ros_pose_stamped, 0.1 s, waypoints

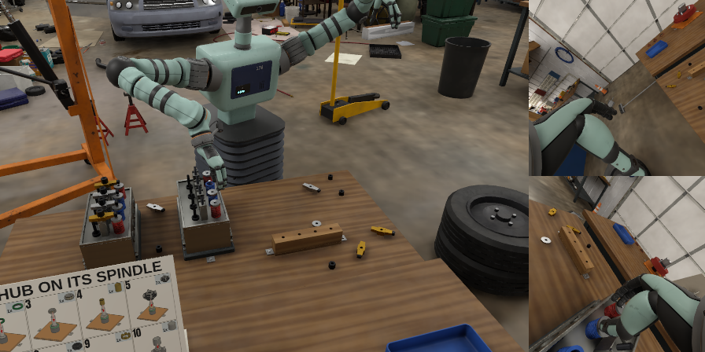R 524 -396 187, 1 0 -100, 100 -6 1, 33, tips 13 17 104, 17 63 106, 3 63 105. L 459 315 536, 0 0 -100, -100 0 0, 81, tips 13 10 103, 18 -89 104, 3 -90 105. Base. Camera 1416 -851 834, -69 48 -53, 57 82 -1
right_pose: {position: {x: 0.5236, y: -0.3956, z: 0.1874}, orientation: {x: 0.729, y: 0.684, z: 0.002, w: 0.003}}
right_gripper: {position: 0.0334}
right_thumb: {thumb_x: 0.0125, thumb_y: 0.0167, thumb_z: 0.1043}
right_index: {index_x: 0.0174, index_y: 0.0627, index_z: 0.1055}
right_middle: {middle_x: 0.0030, middle_y: 0.0628, middle_z: 0.1049}
left_pose: {position: {x: 0.4593, y: 0.3152, z: 0.5364}, orientation: {x: -0.707, y: 0.707, z: 0.000, w: 0.002}}
left_gripper: {position: 0.0806}
left_thumb: {thumb_x: 0.0127, thumb_y: 0.0103, thumb_z: 0.1033}
left_index: {index_x: 0.0178, index_y: -0.0890, index_z: 0.1043}
left_middle: {middle_x: 0.0035, middle_y: -0.0895, middle_z: 0.1052}
base: {forward: 0.0000, left: 0.0000, turn_left: 0.000}

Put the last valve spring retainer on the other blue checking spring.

right_pose: {position: {x: 0.5245, y: -0.3808, z: 0.1808}, orientation: {x: 0.730, y: 0.683, z: 0.000, w: 0.001}}
right_gripper: {position: 0.0376}
right_thumb: {thumb_x: 0.0126, thumb_y: 0.0143, thumb_z: 0.1042}
right_index: {index_x: 0.0174, index_y: 0.0643, index_z: 0.1055}
right_middle: {middle_x: 0.0030, middle_y: 0.0642, middle_z: 0.1049}
left_pose: {position: {x: 0.4583, y: 0.3168, z: 0.5355}, orientation: {x: -0.707, y: 0.707, z: 0.000, w: 0.001}}
base: {forward: -0.0007, left: -0.0001, turn_left: -0.001}
